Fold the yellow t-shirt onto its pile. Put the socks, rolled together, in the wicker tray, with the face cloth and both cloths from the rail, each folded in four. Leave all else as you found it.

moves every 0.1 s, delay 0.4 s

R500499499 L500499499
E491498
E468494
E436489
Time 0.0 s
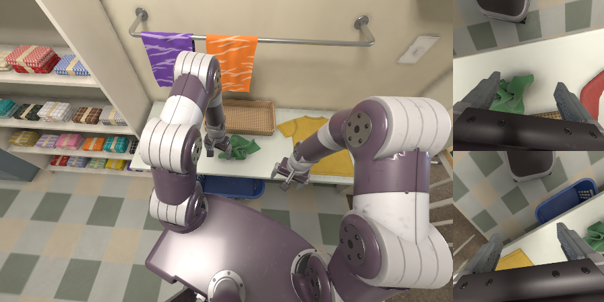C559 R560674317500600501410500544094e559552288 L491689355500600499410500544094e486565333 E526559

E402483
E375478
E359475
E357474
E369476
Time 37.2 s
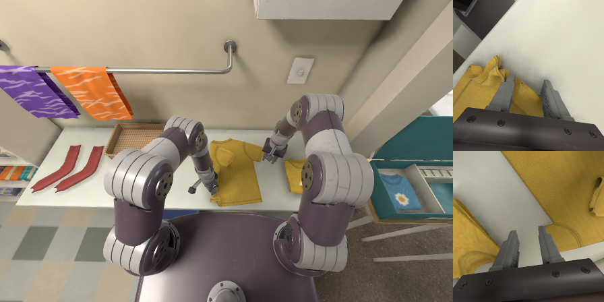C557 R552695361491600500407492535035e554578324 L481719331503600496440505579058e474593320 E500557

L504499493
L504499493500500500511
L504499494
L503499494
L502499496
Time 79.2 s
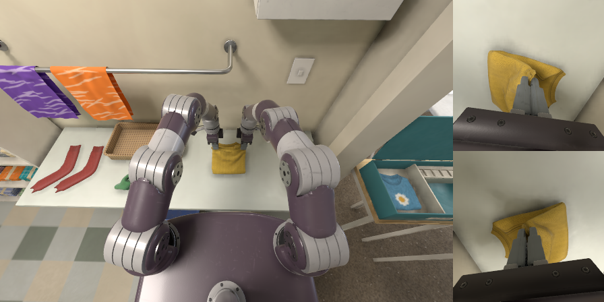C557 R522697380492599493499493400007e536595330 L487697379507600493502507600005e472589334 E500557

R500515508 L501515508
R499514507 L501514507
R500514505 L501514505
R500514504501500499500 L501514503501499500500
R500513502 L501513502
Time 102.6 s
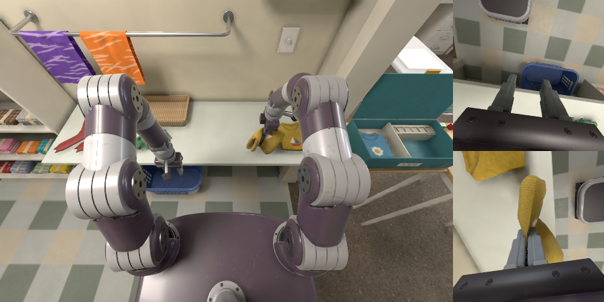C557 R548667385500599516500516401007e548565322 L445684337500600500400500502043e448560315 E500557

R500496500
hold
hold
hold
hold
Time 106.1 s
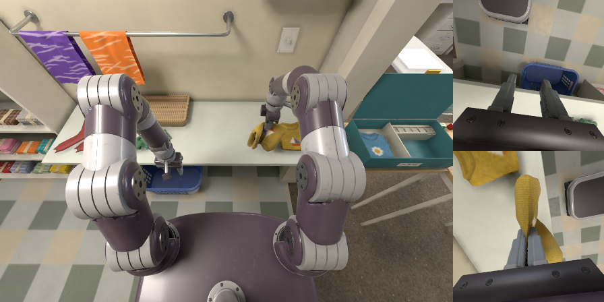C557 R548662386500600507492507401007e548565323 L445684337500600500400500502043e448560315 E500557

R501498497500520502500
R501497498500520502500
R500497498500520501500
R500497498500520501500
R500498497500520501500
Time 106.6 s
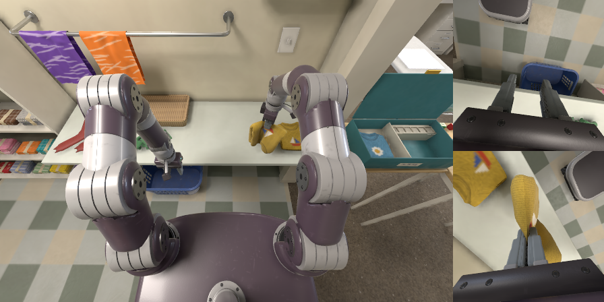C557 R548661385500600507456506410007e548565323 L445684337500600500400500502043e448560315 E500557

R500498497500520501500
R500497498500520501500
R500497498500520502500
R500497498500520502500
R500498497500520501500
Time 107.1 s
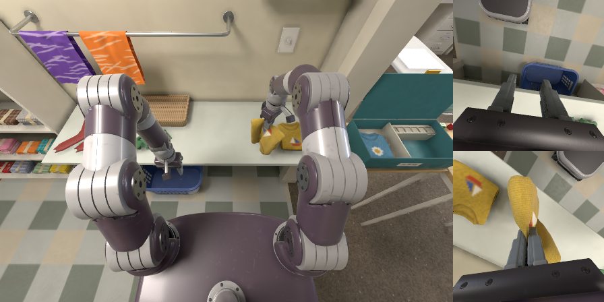C557 R548660384500600507427505432007e548564322 L445684337500600500400500502043e448560315 E500557

R500498498501521501500
R500497498501520501500
R500497498500520501500
R500497498500520502500
R500497498500520502500
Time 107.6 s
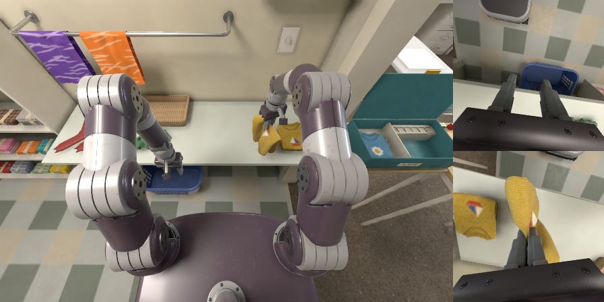C557 R548659384500600507407503464007e548563322 L445684337500600500400500502043e448560315 E500557

R501498498500520501500
R500499498500520501500
R500499499500520501500
R500499499501520501500
R500499499501520501500
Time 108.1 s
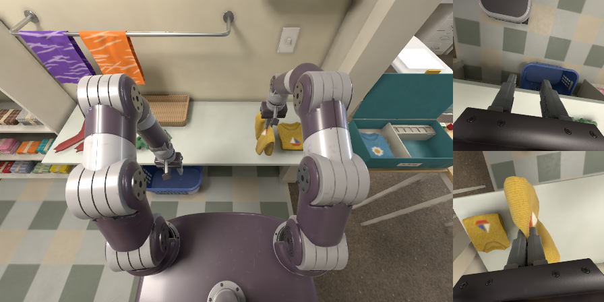C557 R548658383500600507400500500007e548562321 L445684337500600500400500502043e448560315 E500557

R500499499500520502500
R500499499500520502500
R501499499500520501500
R500499499500520501500
R500499499501520501500
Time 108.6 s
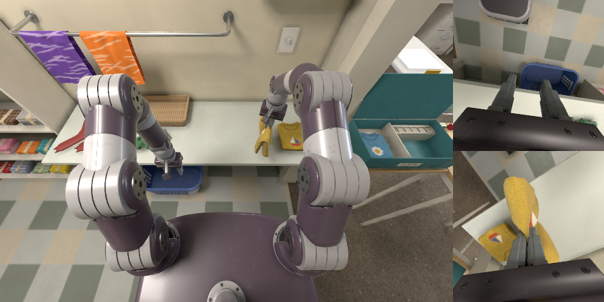C557 R548658383500600507407498537007e548562321 L445684337500600500400500502043e448560315 E500557

R500499499501520501500
R500498498500520501500
R500499498500520502500
R500499499501520502500
R501499499500520501500
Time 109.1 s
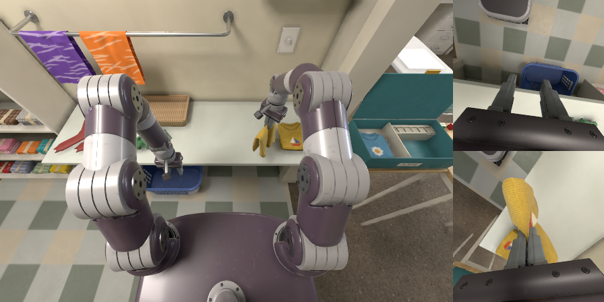C557 R548658383500600507427495568007e548562321 L445684337500600500400500502043e448560315 E500557

R500499499500521501500
R500499499500521501500
R500499499501520501500
R500499499501520501500
R500499499500519502500
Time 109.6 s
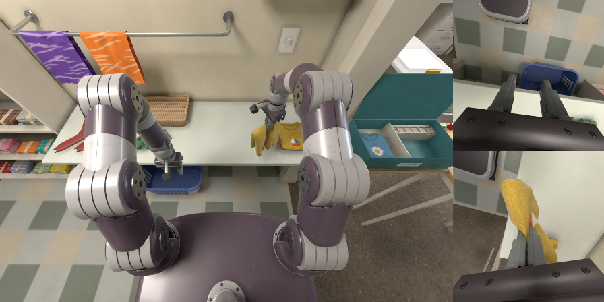C557 R548658383500600507457494590007e548562321 L445684337500600500400500502043e448560315 E500557

R500499499500516501500
R501499499500511501500
R500499499500506500500
hold
hold
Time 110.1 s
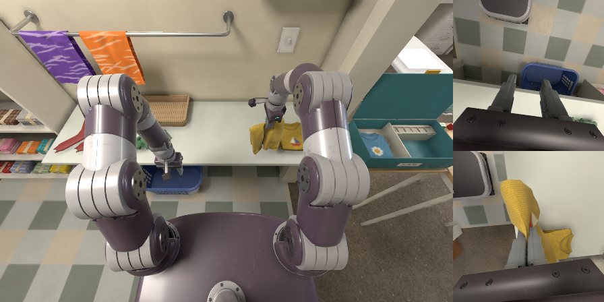C557 R548658383500600507492493599007e548562321 L445684337500600500400500502043e448560315 E500557

hold
hold
hold
R501498499
hold
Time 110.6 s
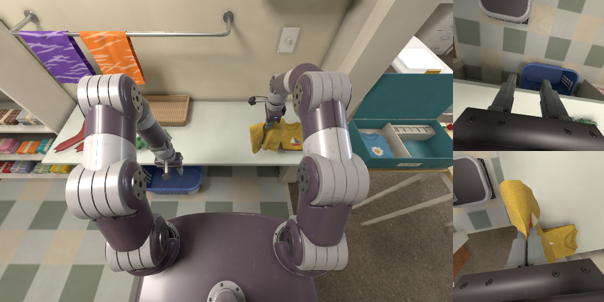C557 R548659383500600507500493600007e548563321 L445684337500600500400500502043e448560315 E500557

R500498499
hold
hold
hold
B503494500
B508483500
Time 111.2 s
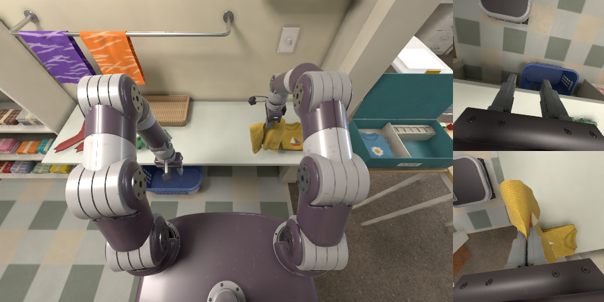C557 R548658383500600507499493600007e548563321 L445684337500600500400500502043e448560315 E500557

B514471500
R506502501500501501500 B519460500
B523451500
B526446500
B528444500
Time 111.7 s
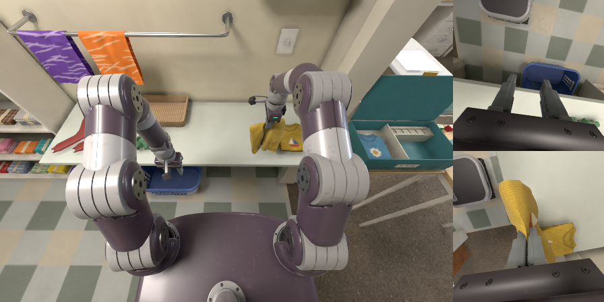C557 R549658384501600507499493600007e549563322 L446684338501600500400501502043e449560316 E500557

B527444500
B525448500
R500498498 B522455500
B517465499
B511476499
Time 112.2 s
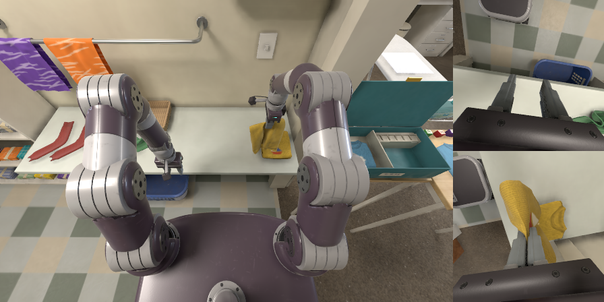C557 R547658383500600507500493600007e545563320 L445684337500600500400500502043e444560314 E500557

hold
hold
hold
hold
hold
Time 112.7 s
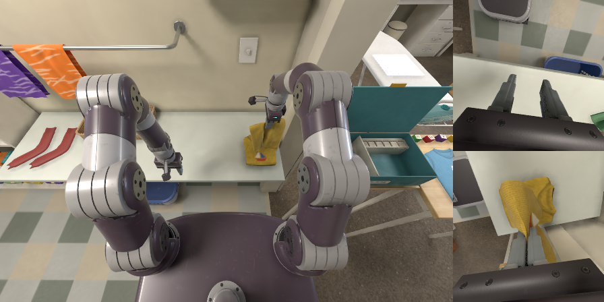C557 R547659383500600507500493600007e545562319 L444684337500600500400500502043e445560314 E500557

hold
hold
hold
hold
hold
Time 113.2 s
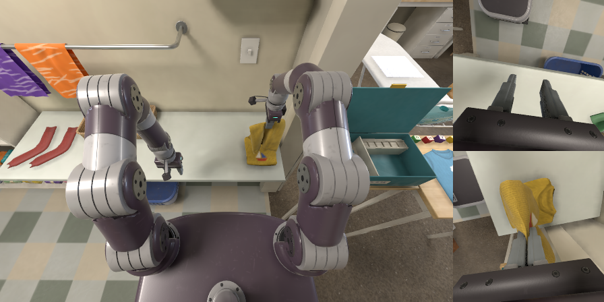C557 R548658383500600507500493600007e548563321 L445684337500600500400500502043e448560315 E500557

hold
hold
hold
hold
hold
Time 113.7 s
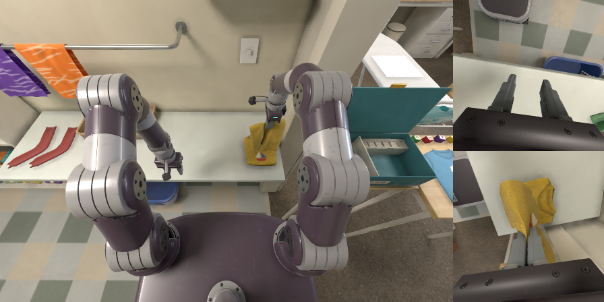C557 R548658383500600507500493600007e548562321 L445684337500600500400500502043e448560315 E500557

hold
hold
hold
hold
hold
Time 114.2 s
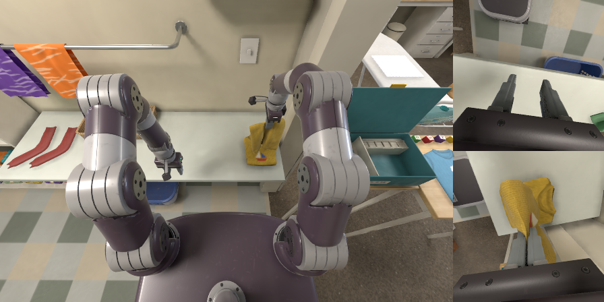C557 R548658383500600507500493600007e548562321 L445684337500600500400500502043e448560315 E500557

hold
hold
hold
hold
hold
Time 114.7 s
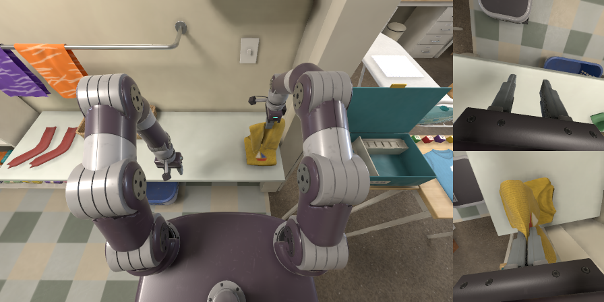C557 R548658383500600507500493600007e548562321 L445684337500600500400500502043e448560315 E500557

hold
hold
hold
hold
hold
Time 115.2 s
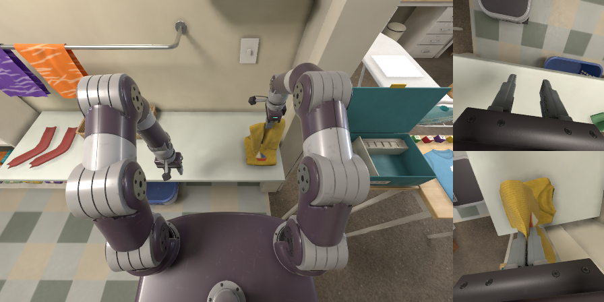C557 R548658383500600507500493600007e548562321 L445684337500600500400500502043e448560315 E500557

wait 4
R500499512503500500500
R500500525506500500500
R500501530507500500500
R500501528508500500500
R500501525508500500500
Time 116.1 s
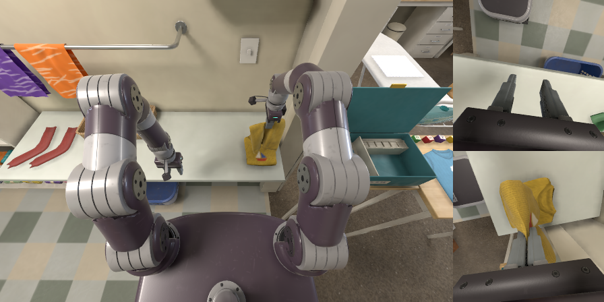C557 R548658383500600507500493600007e548562321 L445684337500600500400500502043e448560315 E500557

R500502522508500500500
R500502519508500500500
R500503516508500500500
R500506513508500501500
R500509511507500501500
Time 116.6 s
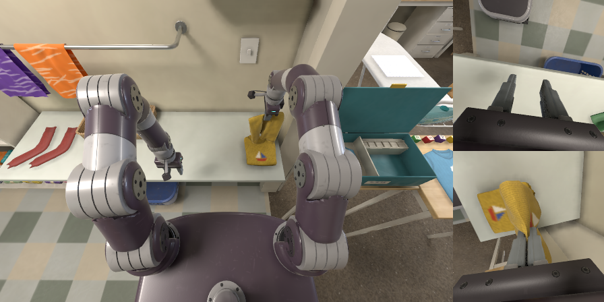C557 R548659397500598518500482598007e548568326 L445684337500600500400500502043e448560315 E500557

R500513509506500500500
R500516507506500500500
R500517505507500500500
R500515503506500500500
R500509501504500500500
